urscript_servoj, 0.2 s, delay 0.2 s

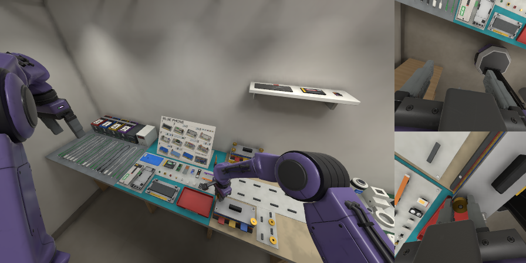R joints 114 -14 23 81 -16 -42 106, 502 -23 74, 0 0 -100, -77 -64 0, 27. L joints 154 6 -53 78 48 -98 -24, 415 569 468, 0 0 -100, 0 -100 0, 94. Torso joints 789. Base. Camera 135 18 765, 78 17 -60, 21 -98 0
servoj([1.9847, -0.2440, 0.3970, 1.4121, -0.2816, -0.7293, 1.8415]) # right
rq_move(182) # right
servoj([2.6794, 0.1087, -0.9329, 1.3569, 0.8293, -1.7085, -0.4266]) # left
rq_move(0) # left
set_torso([0.789])
set_base([0.000, 0.000, 0.0000])

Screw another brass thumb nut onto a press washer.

servoj([2.0160, -0.3413, 0.2993, 1.4063, -0.0533, -0.6968, 2.7585]) # right
rq_move(155) # right
servoj([2.6782, 0.1111, -0.9324, 1.3537, 0.8299, -1.7099, -0.4256]) # left
